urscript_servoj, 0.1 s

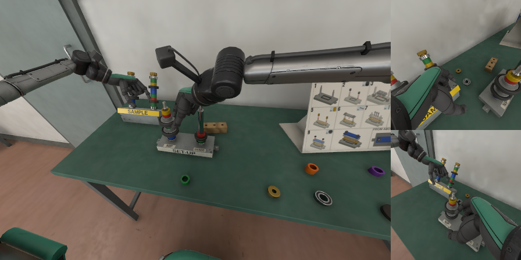R joints 120 21 -100 108 77 -44 89, 449 161 207, -17 47 -86, 94 34 0, 28, tips 16 17 124, 15 77 125, 6 44 73, -10 41 64, -21 39 58. L joints 109 63 -100 60 136 -67 -22, 597 377 171, -18 -47 -87, -94 35 0, 46, tips 15 -5 124, 15 -88 126, 6 -44 74, -10 -40 66, -22 -39 60. Torso joints 212. Base. Head 13 33. Camera 157 21 447, 72 19 -67, 23 -97 -4
servoj([2.0993, 0.3712, -1.7485, 1.8766, 1.3440, -0.7678, 1.5468]) # right
rq_move(179) # right
set_thumb([0.016, 0.017, 0.124]) # right
set_index([0.015, 0.077, 0.125]) # right
set_middle([0.006, 0.044, 0.073]) # right
set_ring([-0.010, 0.041, 0.064]) # right
set_little([-0.021, 0.039, 0.058]) # right
servoj([1.8976, 1.1039, -1.7515, 1.0540, 2.3709, -1.1751, -0.3821]) # left
rq_move(132) # left
set_thumb([0.015, -0.005, 0.124]) # left
set_index([0.015, -0.088, 0.126]) # left
set_middle([0.006, -0.044, 0.074]) # left
set_ring([-0.010, -0.040, 0.066]) # left
set_little([-0.022, -0.039, 0.060]) # left
set_torso([0.212])
set_base([0.000, 0.000, 0.0000])
set_head([0.2308, 0.5783])

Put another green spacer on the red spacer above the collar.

servoj([2.0597, 0.4257, -1.7941, 2.0201, 1.1937, -0.7486, 1.6661]) # right
rq_move(178) # right
set_index([0.015, 0.076, 0.125]) # right
set_middle([0.006, 0.044, 0.074]) # right
set_ring([-0.010, 0.041, 0.066]) # right
set_little([-0.021, 0.039, 0.059]) # right
servoj([1.9020, 1.1066, -1.7509, 1.0577, 2.3686, -1.1761, -0.3791]) # left
set_index([0.015, -0.089, 0.126]) # left
set_little([-0.021, -0.039, 0.060]) # left
set_torso([0.211])
set_base([0.000, 0.000, -0.0001])
